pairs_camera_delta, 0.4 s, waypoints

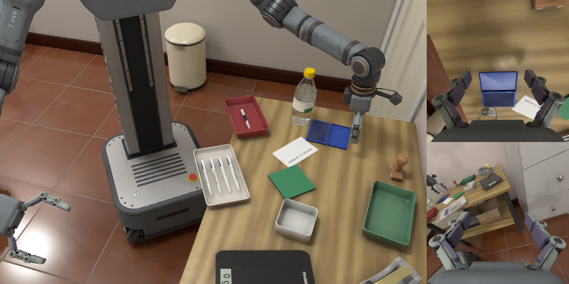R -338 201 823, 93 36 2, -33 88 -33, 106. L 424 -36 1127, 12 73 67, -36 66 -66, 104. Camera 1435, -1 -71 -70

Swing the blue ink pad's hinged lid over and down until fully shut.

R: position x=+0 y=+0 z=+0 rotation rx=-0.1 ry=+0.0 rz=+0.0 | L: position x=-7 y=+25 z=+29 rotation rx=-1.2 ry=+1.7 rz=-2.4
